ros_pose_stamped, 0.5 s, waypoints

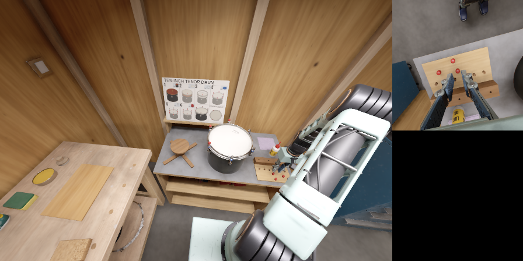R 443 -308 73, 0 0 -100, 0 100 0, 23. Base. Camera 1 144 808, 70 7 -71, 11 -99 0
pose: {position: {x: 0.4425, y: -0.3075, z: 0.0727}, orientation: {x: 0.002, y: 1.000, z: 0.000, w: 0.000}}
gripper: {position: 0.0228}
base: {forward: 0.0000, left: 0.0000, turn_left: 0.000}

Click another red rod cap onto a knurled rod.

pose: {position: {x: 0.4417, y: -0.3076, z: 0.0327}, orientation: {x: 0.003, y: 1.000, z: 0.000, w: 0.000}}
